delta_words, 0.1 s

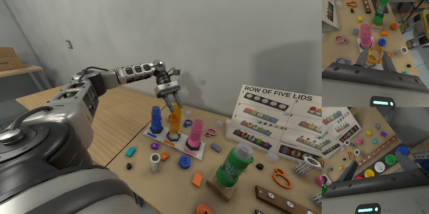R 551 168 -40, 41 86 29, 59 0 -81, 110. L 70 275 408, 41 70 -58, -82 0 -57, 40. Base. Head 44 33. Camera 1277, 0 55 83, 100 0 0

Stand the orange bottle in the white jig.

R right 0 L left 1 down 12 away 3 tipaway 0 close 10 B500500500
